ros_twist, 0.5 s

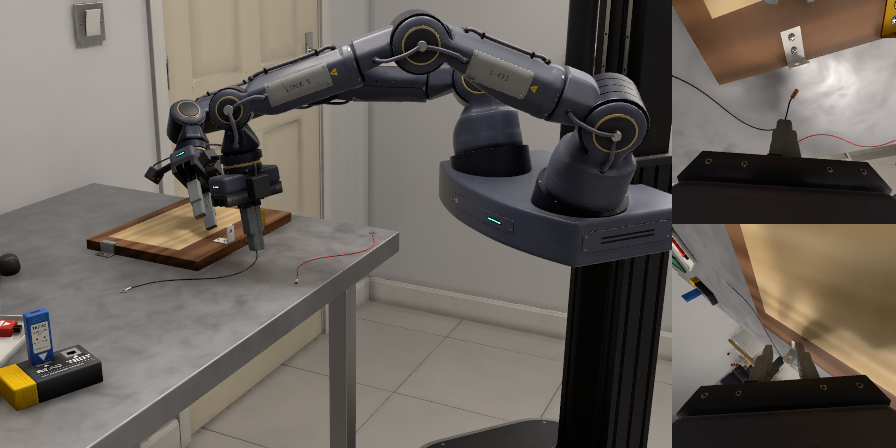R 666 -107 906, 8 81 -59, -55 -45 -70, 31. L 615 21 892, -9 16 -98, -94 -33 3, 0. Camera 1016 1336 1372, -36 -88 -31, -92 38 -1

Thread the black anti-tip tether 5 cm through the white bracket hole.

right_twist: {linear: {x: 0.000, y: 0.000, z: 0.000}, angular: {x: 0.00, y: 0.00, z: 0.00}}
right_gripper: {position: 0.031}
left_twist: {linear: {x: -0.047, y: -0.053, z: 0.007}, angular: {x: -0.06, y: 0.04, z: 0.74}}
left_gripper: {position: 0.000}
